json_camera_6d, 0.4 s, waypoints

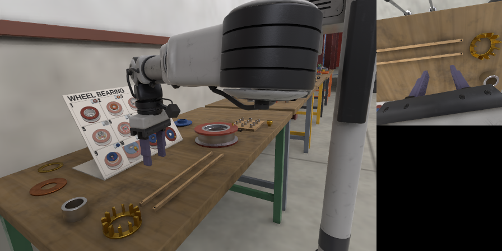R -89 83 592, 6 96 27, -47 26 -84, 52. Base. Camera 324, -7 -96 -25
{"arm": {"position": [-0.089, 0.083, 0.592], "rotation": [0.879, 0.077, -0.470, -0.473, 0.262, -0.841], "gripper": 0.052}, "base": [0.000, 0.000, 0.000]}

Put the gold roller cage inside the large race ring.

{"arm": {"position": [-0.114, 0.104, 0.530], "rotation": [0.977, -0.008, -0.213, -0.203, 0.263, -0.943], "gripper": 0.026}, "base": [0.000, 0.000, 0.000]}
